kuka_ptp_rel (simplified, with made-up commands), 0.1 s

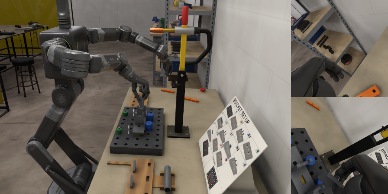R joints 97 57 -108 129 47 -63 58, 419 -186 175, 7 -16 -98, 91 41 0, 5, tips 15 36 124, 24 56 125, 7 55 125, -10 42 56, -22 42 51. L joints 88 48 -110 69 57 -73 101, 573 470 103, 0 2 -100, -38 -92 -2, 36, tips 15 -21 124, 24 -72 126, 6 -72 125, -10 -40 66, -21 -39 60. Torso joints 375. Base. Camera 519 -1345 670, -6 92 -39, 100 7 0

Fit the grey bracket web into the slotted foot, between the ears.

R: PTP_REL {A1 -1.38, A2 -1.94, A3 -0.84, A4 -0.46, A5 -2.35, A6 0.22, A7 1.83}
R: GRIP(0.0)
L: PTP_REL {A1 -0.07, A2 -0.03, A3 -0.01, A4 -0.01, A5 -0.04, A6 0.04, A7 0.07}
L: GRIP(35.7)
